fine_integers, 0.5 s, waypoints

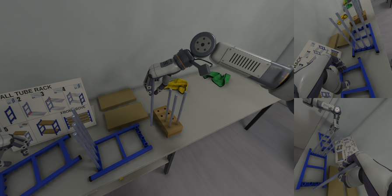R 503 -26 340, 5 22 -97, -5 97 22, 4, tips 15 37 124, 23 57 125, 6 56 125, -10 43 56, -22 41 51. L 309 455 205, 0 0 -100, -83 56 0, 30, tips 16 -24 124, 24 -70 126, 6 -70 125, -10 -40 66, -21 -39 60. Base. Camera 134 0 632, 75 0 -66, 0 -100 0
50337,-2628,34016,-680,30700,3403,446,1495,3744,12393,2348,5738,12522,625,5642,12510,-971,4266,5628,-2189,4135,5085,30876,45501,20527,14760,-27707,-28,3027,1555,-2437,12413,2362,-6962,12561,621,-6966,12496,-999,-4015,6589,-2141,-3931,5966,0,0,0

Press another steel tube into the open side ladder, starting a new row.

45006,102,27894,-2110,30828,3430,0,1395,4244,12193,2248,5338,12422,625,5342,12410,-980,4286,5622,-2126,4052,5154,30874,45500,20542,14772,-27707,-28,3031,1552,-2446,12414,2358,-6958,12563,620,-7019,12488,-1002,-4016,6590,-2118,-3932,5979,-5,-3,1
